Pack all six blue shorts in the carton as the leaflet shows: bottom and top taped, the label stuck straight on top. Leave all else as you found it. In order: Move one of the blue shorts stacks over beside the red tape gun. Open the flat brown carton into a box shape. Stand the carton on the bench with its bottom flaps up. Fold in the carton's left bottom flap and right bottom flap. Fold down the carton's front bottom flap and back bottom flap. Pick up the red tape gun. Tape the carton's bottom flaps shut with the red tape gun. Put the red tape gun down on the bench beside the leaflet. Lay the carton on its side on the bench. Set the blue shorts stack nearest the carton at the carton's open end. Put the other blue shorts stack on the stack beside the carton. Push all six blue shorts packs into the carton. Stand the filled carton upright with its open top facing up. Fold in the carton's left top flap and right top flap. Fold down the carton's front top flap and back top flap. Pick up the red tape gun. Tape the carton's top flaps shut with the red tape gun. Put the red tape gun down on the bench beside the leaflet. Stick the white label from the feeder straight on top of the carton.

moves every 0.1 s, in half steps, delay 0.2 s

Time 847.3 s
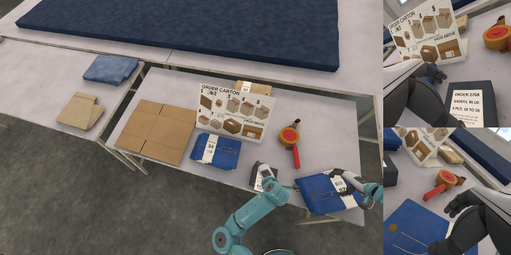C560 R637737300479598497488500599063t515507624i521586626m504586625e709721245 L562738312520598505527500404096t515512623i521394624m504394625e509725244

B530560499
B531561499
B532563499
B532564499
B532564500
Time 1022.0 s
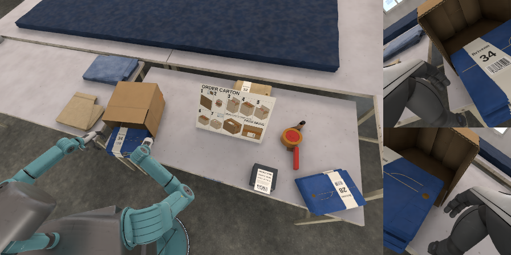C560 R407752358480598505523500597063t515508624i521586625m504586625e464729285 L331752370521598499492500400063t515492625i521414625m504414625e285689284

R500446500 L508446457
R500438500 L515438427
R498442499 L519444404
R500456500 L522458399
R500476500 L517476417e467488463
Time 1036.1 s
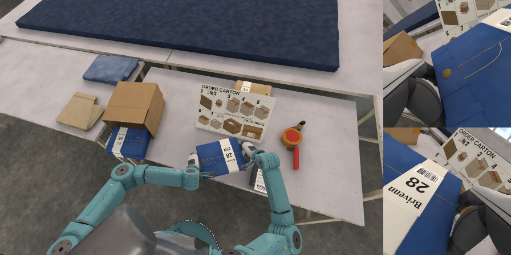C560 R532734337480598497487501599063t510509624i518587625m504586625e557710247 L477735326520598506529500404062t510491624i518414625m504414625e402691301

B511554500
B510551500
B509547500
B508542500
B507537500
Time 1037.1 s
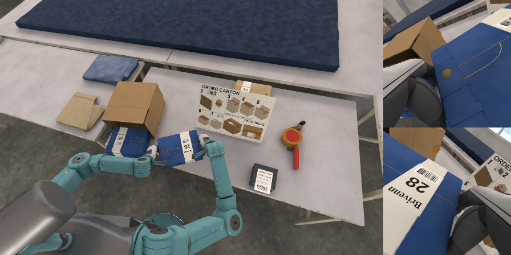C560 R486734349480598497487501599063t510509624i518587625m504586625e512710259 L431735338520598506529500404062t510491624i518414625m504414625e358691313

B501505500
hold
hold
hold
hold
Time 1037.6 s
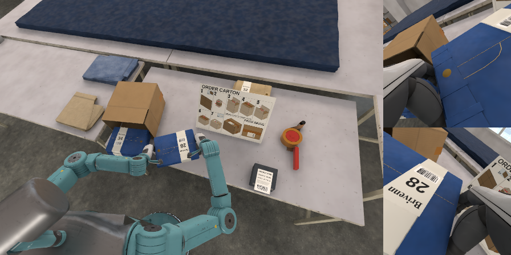C560 R482734350480598497487501599063t510509624i518587625m504586625e507710260 L428735339520598506529500404062t510491624i518414625m504414625e352691314

hold
hold
R471498499502500501500 L495492502500504500500
R451500500502502501500 L471494508501506498500
R420502500502506501500 L437498518501510498500
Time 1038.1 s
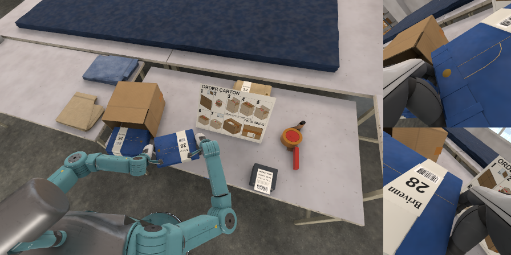C560 R481734350480598497488500599063t510508624i518587625m504586625e507711261 L427735339519598505529500404062t510491624i518414625m504414625e351691315

R392504501502510501500 L411502525501514498500e396496515
R374506501500512500500 L392504528500518500500e375490508
R365508501500514500500 L384504531500518500500e367486497
R362508502502514501500 L383504532501518498500e367484484
R360506501502514501500 L384506531501518498500e369480471
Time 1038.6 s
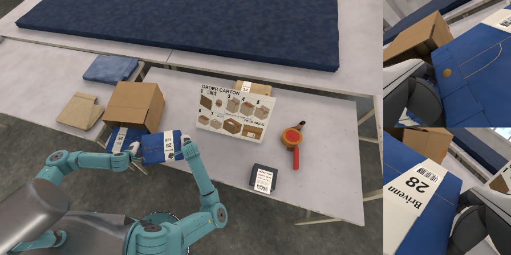C560 R460737351480598498497501600063t510508624i518587625m504586625e499716264 L404737345520598504519500402062t510491624i519414625m504414625e330691317

R360506501502514501500 L382504530502518501500e377476460
R359506500502514501500 L382504530502518501500e385472453
R359506500502514501500 L384504531501518498500e393466446
R358506502502514501500e412500545 L384506529501520498500
R362504502502514501500e430482554 L389504529501518498500
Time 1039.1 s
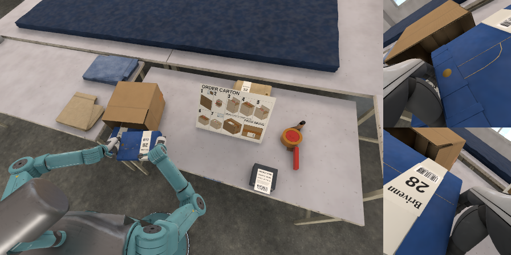C560 R427740351480598502512501599063t510508624i519587625m504586625e477725274 L371740354520598501505500400062t510491624i519414625m504414625e295686308

R376504502502512501500e425482545 L401504526501516498500
R402500502502508501500e430488527 L430500518503514499500
R433498500504504502500 L459496510502510501500
R462494499504502502500 L487494503
hold
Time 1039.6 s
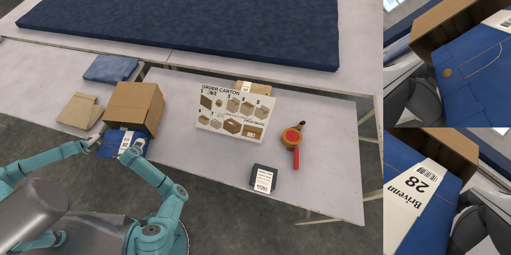C560 R399743352481598504523501597063t510508624i519586625m504586625e457723283 L343743361521598499494500400062t510491624i519414625m504414625e276678294

R488492501 L513494497501504498500
hold
L513494496
R490494502 L515494497
R492494507 L517496502
R495496515 L520498510
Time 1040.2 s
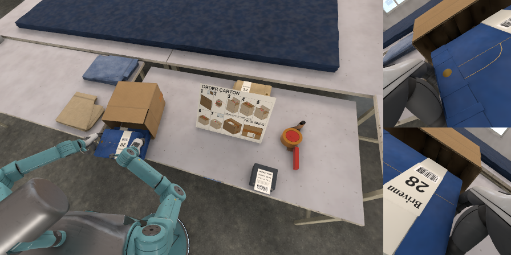C560 R397743352480598505524500597063t510508624i519586625m504586625e455723284 L341743361520598498492500400062t510491624i519414625m504414625e274677292

R498500530 L523502525
R502504541 L527504536
R502504541 L528506537
R502506537 L527506531
R498508526 L520508522
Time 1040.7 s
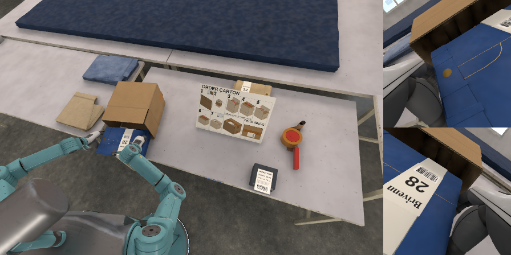C560 R399745359480598505524500597063t510508624i519586625m504586625e455721286 L343745368520598498493500400062t510491624i519414625m504414625e279679297

R496508516 L515508514
R500504509 L507506508
R509502505 L498504504
R518500500 L487498503
R528494494 L474492503
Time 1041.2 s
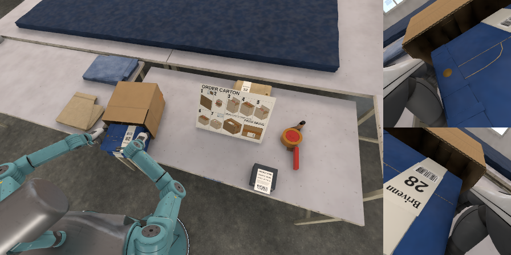C560 R401748364480598505524500597063t512507624i520585625m504586625e455720287 L344748373521598498492500400062t512491624i520414625m504414625e282681300

R533486488 L467484499
R534474481 L463474493
R526452475i500501500e535492506 L465452485t500501500i500499500m500499500
R519436471e541476521 L472436479
R512442477e538470526 L481442479
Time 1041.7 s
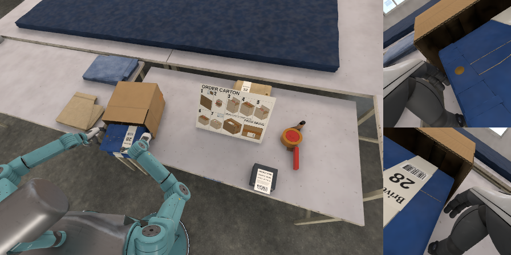C560 R407745361480598506524499597063t515508624i521585625m504586625e461721285 L338745373521598498491500400063t515492624i521414625m504414625e278678297

R506460483e528472523 L489458486
R502480492 L495480493
hold
hold
hold
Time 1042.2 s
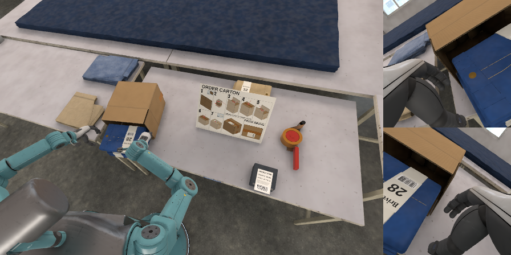C560 R410733356480598506524499597063t515508624i521586625m504586625e469716290 L333732369521598499491501400064t515493624i521414625m504414625e273672291

R503490499t500494500i500505500m500506500 L500484500t501505500i500495500m500495500
R509478500t500489500i500511500m500511500 L500464500t501511500i500490500m500489500
R532462498t500484500i500515500m500516500 L500434500t500515500i500485500m500485500
R555448497t500485499i500512500m500515500 L502412501t500515499m500485500e496464500
R583446495i500507499 L503408499i500492499
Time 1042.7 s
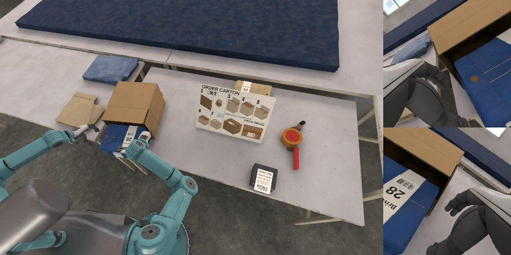C560 R412730356480598505523499597079t515500625i521594625m504594625e469715291 L333727369521598498491500400079t515500624i521406626m504406625e272671291

R599452494i500504499 L501418498i500496499
R606464493 L500440500
R605476493e576482469 L499458502
R580488493 L499478502
R551494497 L500490500
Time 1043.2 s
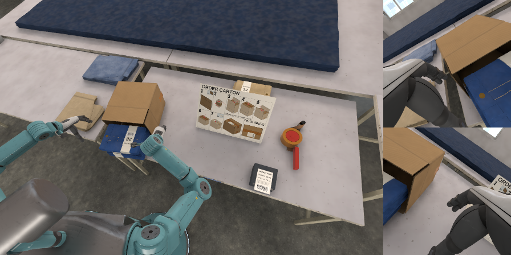C560 R436717355480598506523499597096t515488623i521606624m504606625e484711288 L333707369521598498491500400096t515512623i522395624m504394625e271664291

R522498500
R506500501
hold
hold
hold
hold
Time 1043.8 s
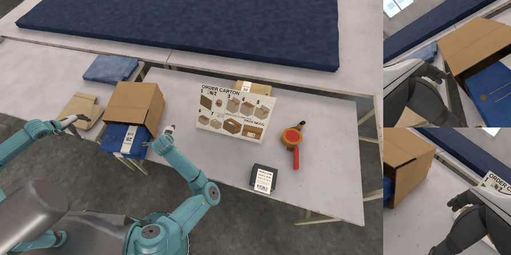C560 R445716354480598505524499597096t515488623i521606624m504606625e493709283 L333705369521598498491500400096t515512623i522394624m504394625e271663291

B501504496
B504512488
B507520480
B510528472
B512536464
B515542457
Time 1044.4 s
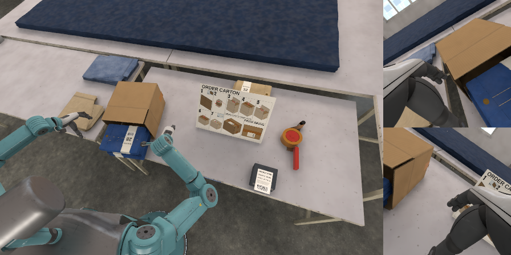C560 R444716354480598507529499596096t515488623i521606624m504606625e488709281 L334705375521598497485500401096t515512623i522394624m504394625e267663301

B517548452
B519553447
B521557442
B523559439
B523561437
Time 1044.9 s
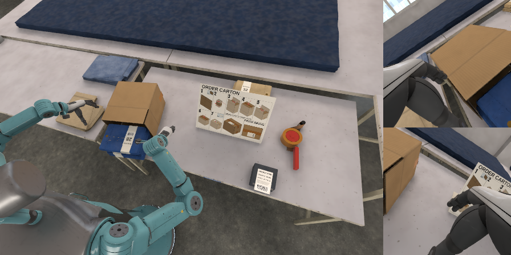C560 R442716354482598510547499588096t515488623i521606624m504606625e470709274 L337705397520598493466500406096t515512623i522394624m504394625e258663337

B524563436
B524563436
B523562437
B522560438
B522557441
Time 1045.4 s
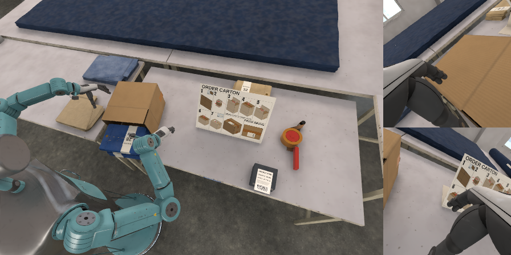C560 R439716356485598514566499575096t515488623i521606624m504606625e451709271 L346705421518598489446500416096t515512623i522394624m504394625e256663375

B520553446
B517548452
B515542458
B513535464
B510528471
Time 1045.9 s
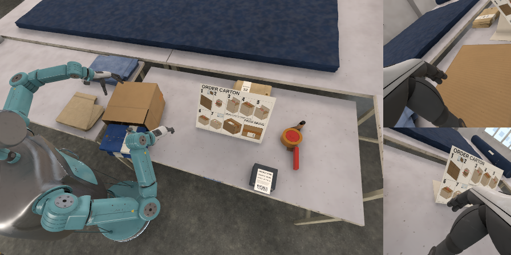C560 R436716358488598517580499560096t515488623i521606624m504606625e430709273 L360705441515598485430500429096t515512623i522394624m504394625e262663417

B507521479
B504513487
hold
hold
hold
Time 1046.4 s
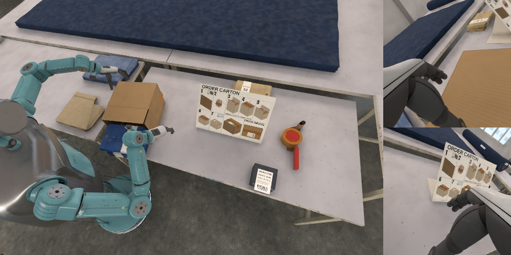C560 R436716359490598518585499553096t515488623i521606624m504606625e421709275 L367705448514598484424500435096t515512623i522394624m504394625e268663436

hold
hold
hold
hold
R509502487498496499500
R519504471496490498500 L502500501500498500500
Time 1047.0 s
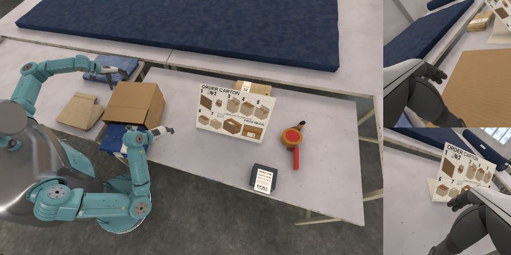C560 R436716359489598518585499553096t515488623i521606624m504606625e421709275 L367705447514598484424500435096t515512623i522394624m504394625e268663435

R526514453494478495500 L506500501499494502500
R525526441489464490500 L510502503498492504500
R516536441487452487500 L510502503497490505500
R507542447487446487500 L511502505499490506500
R495544457487444487500 L511502505499488506500
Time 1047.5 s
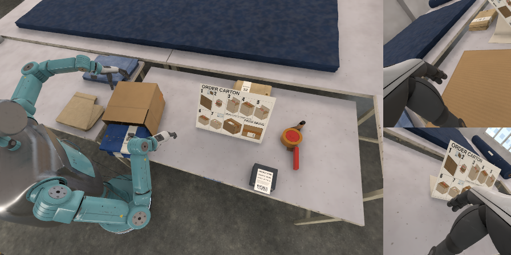C560 R441719349491599511575499566096t515488623i521606624m504606625e422707263 L368705448513598484426499433096t515512623i522394624m504394625e270663436

R488544462489444486500 L513502505497488505500
R481544468491444487500 L513502505497488505500
R475546469492444485500 L512502504499488506500
R470546471494442486500 L512502506499488506500
R466546474496442487500 L512502506497488505500
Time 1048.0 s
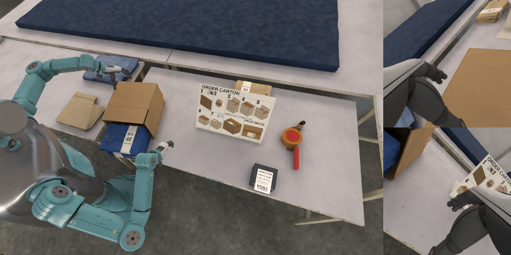C560 R440731337502600499533500594096t515488623i521606624m504606625e420702246 L371706449509598483434493425096t515512623i522394624m504394625e276662437

R463544477497442487500 L513502505497486505500
R458544476500442487500 L513502505499486506500
R454542476504442488500 L512502506498486508500
R448542478505442489500 L513502505496486507500
R445540481508444488500 L515504505497486505500
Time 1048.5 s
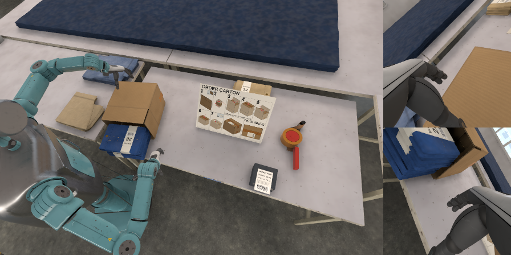C560 R431743331516599501481502598096t515488623i521606624m504606625e418699237 L374706451506598482444489418096t515512623i522394624m504394625e284662437

R442540482511444488500 L515504505497486505500
R437538484514444489500 L514502507498486508500
R429536486517444488500 L516502508498486508500
R423532488520444488500 L517504506496484507500
R417530491523446489500 L517504506496484507500
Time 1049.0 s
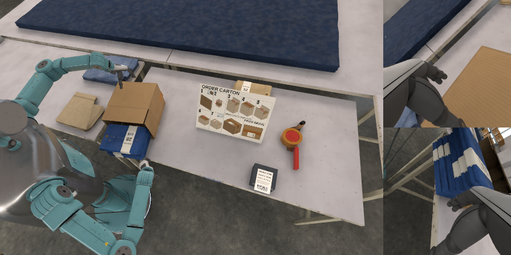C560 R416754326522596520434499575096t515488623i521606624m504606625e415697231 L378707452502598480456483412096t515512623i522394624m504394625e292661436

R409528499527448491500 L517502506498482508500
R402526504530450490500 L517504506498482508500
R394522514532456489500 L517504506498482508500
R388520526531462491500 L516504508496484507500
R391516539528468494500 L514502507496486507500
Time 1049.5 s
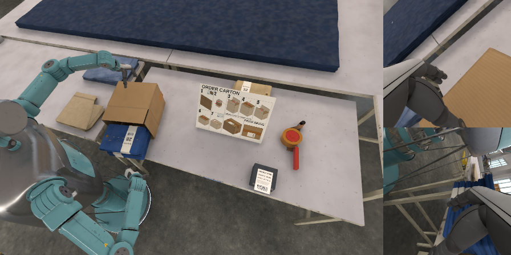C560 R392761326514586550406495535096t515488623i521606624m504606625e410700228 L382708454499597477472478407096t515512623i522394624m504394625e302660434

R400512548523476494500 L511502505499490506500
R427508542513486496500 L507502504500494504500
R456504529505494498500
R481500515 L500500500500498500500
R495500506
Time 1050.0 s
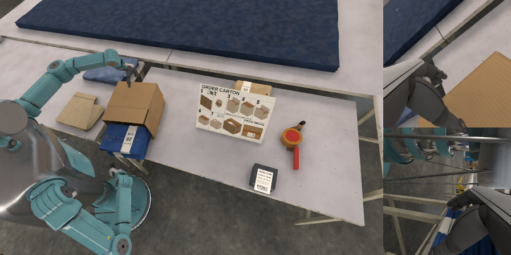C560 R365765336504571570400496509096t515488623i521606624m504606625e401715235 L385709455495597475484474405096t515512623i522394624m504394625e311660431

hold
hold
R501502503 L501508498
R502506505 L501518498
R503510513 L499532497e497508501
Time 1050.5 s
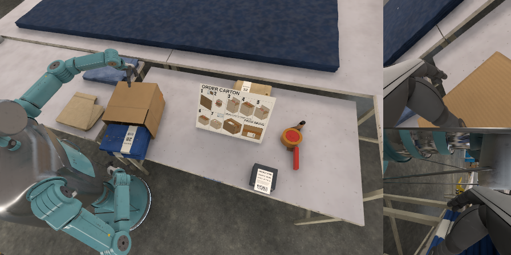C560 R363765339503571571400496508096t515488623i521606624m504606625e399717237 L385709455496597475485474405096t515512623i522394624m504394625e311660431

R503514517 L500544496
R502512519 L499546493
R502510519 L498542490
R503506520 L498532490
R503502520 L498524490
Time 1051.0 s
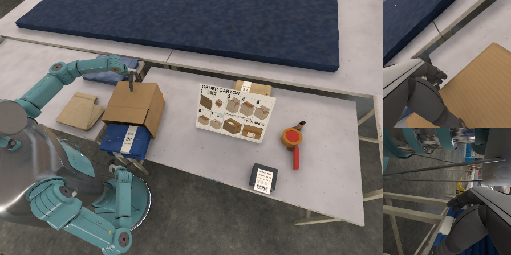C560 R363768343503571571400496508096t515488623i521606624m504606625e399719240 L385718454496597475485474405096t515512623i522394624m504394625e311663431

R504500522 L498516490
R504500527503500499500 L498508495
R504500531 L499506497
R505500534503500499500
R510498547504502500500
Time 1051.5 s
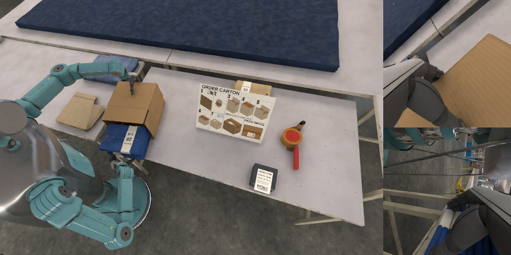C560 R364768349503570571400497508096t516487623i521606624m504606625e399723247 L385723452496597474485474405096t515512623i522394624m504394625e310666431

R511498557506502501500
R513498563507502499500
R512498564507500499500t497501500m498500500
R512498564507500499500
R511498566509500500500t496501500m497500500e491516554
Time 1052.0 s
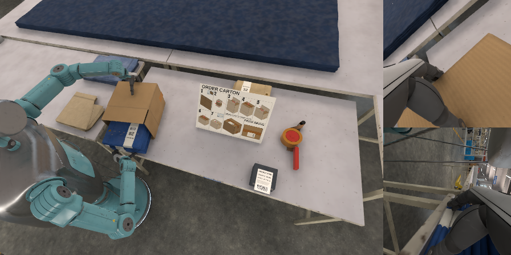C560 R366768362504567574400497509096t517487623i521606624m506606625e398726257 L385723452496596474485474405096t515512623i522394624m504394625e310666431

R513496567509502500500
R513498567507502499500t496502500 Li499500500
R513496567507500499500t496502500
R511496566507500499500
R512496564509500500500t495503501
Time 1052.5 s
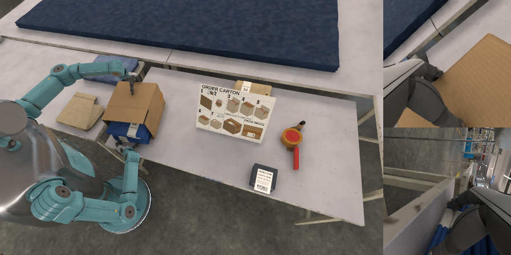C560 R369768378505563578400496509096t517487622i521606624m504607625e396729271 L385723452496596474485474405096t515512623i521393624m504394625e310666431

R512496564509500500500m498499501 Lt501500500i500501500
R513496567507502499500
R511496566505502498500t494503500 Li500501500
R512494564505500498500
R512496564m499498500 Li500499500
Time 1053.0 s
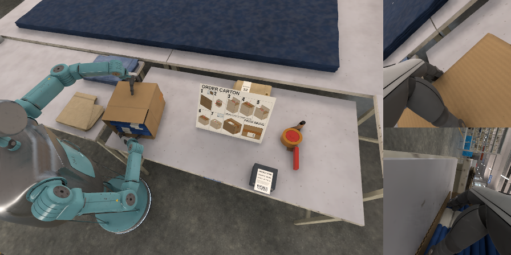C560 R371768392505559581401496509096t517488623i521606624m504608625e395729282 L385723452496596474485474405096t515512623i521395624m504394625e310666431

R511496562
R510496556m499497500
R509496549t495503500
R510496543t495504500
R509496536 Lt500499500i500501501
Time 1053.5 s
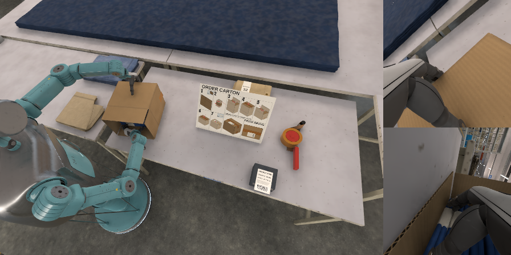C560 R374768407505558582400496509096t515488623i521606624m504607625e392725299 L385723452496596474485474405096t515513623i521393624m504394625e310666431

R507496530t495505500
R503496524
R503496520 Li501502501
Rt494504500m499496501 Lt501499500
Rt495504500 Lt501498500
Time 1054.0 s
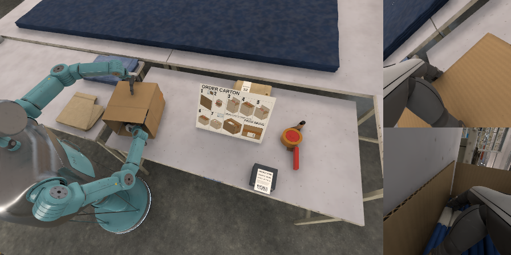C560 R375767413506558581401496509096t516490622i521606624m504608625e391723304 L385723452496597474485474405096t515512623i521393624m504394625e310666431

Rm499495501 Lt501498500i500503501
Lt501497500i500504501
Rt494503500 Lt501496501
R499498506m499494501 L500502500t501495501i500504501
R499498497 L501496503
R496498478 L504482506
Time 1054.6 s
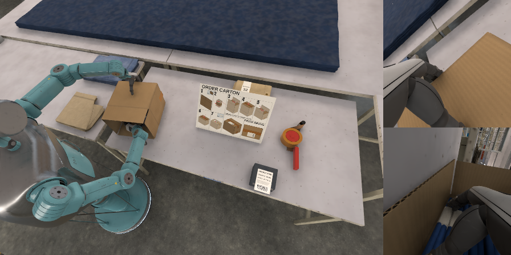C560 R375767413506558582401497510096t516490622i521606624m504607625e391723305 L385723452496596474485474405096t515511622i521394624m504393625e310666431

R492498449m499498501 L504462511
R488496422t502498501m500503500 L503446513t500501501i499500500
R484490407497500501500t505496501 L502440510t499504500i500498500e501466498
R484484402495500502500t505496500m501503499 L502442505t499505500
R484482402493498501500t503498500 L499450502i500499500
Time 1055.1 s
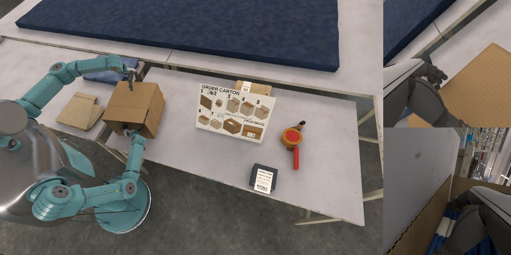C560 R372766398506558581401497510096t512490623i521606624m503605626e394728289 L385713454496597474485474405096t516509624i521396624m504394625e311661431

R486482417493498501500 L499464497
R489486443m500501500 L499478497
R494492468497500501500 L501490498
R498496486
hold
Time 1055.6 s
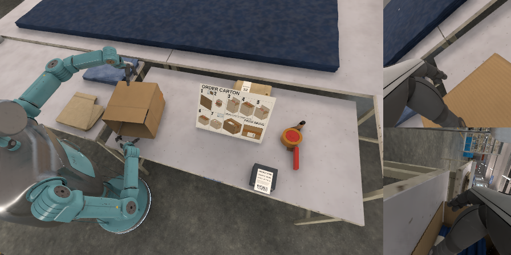C560 R369762379505562578400497509096t515488623i521606624m504606625e398728271 L385704454496597475485474405096t515512623i521395624m504394625e311657431

L500500500
hold
hold
R490496493t500502501i500498501m500498500 Lt500496501i500502501m500502500
R476488481t500504501i500495501m500495500 Lt500493501i500505501m500505500
R456480462t500505501 Lt500492501m500505500
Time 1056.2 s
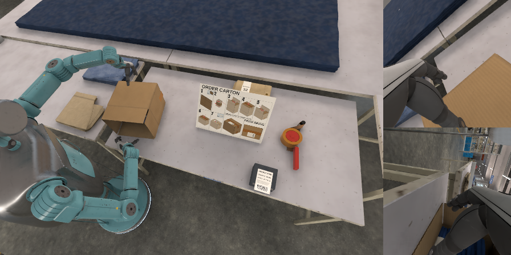C560 R369762379505562578400497509096t515488623i521606624m504606625e398728271 L385704454496597475485474405096t515512623i521395624m504394625e311657431

R440474445t500506501i500494500m500495500 Li500506500m500505500
R429472437t500505501i500495500m500495500 Li500504500m500505500
R431476438m500495500 Li500503500m500505500
R448486453
R468494470t500501500
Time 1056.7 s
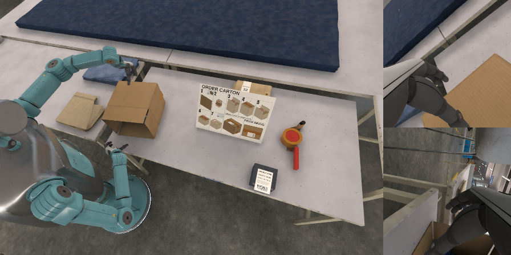C560 R355756366505562578400497509088t515495625i521597625m504599625e394729261 L385704454496597474485474405086t515504624i521403625m504401625e311657431

R484498487 Lt500502499
Rt500500499 Lt500498500i500503500m500502500
R498500499t500501500i500497500m500498500 Lt500499500i500501500m501500500
Rt499500500i500501500m500499500 Li500499500m500499500
Ri500501500 Lt500501500m500499500
Rm500501500 Li500499500
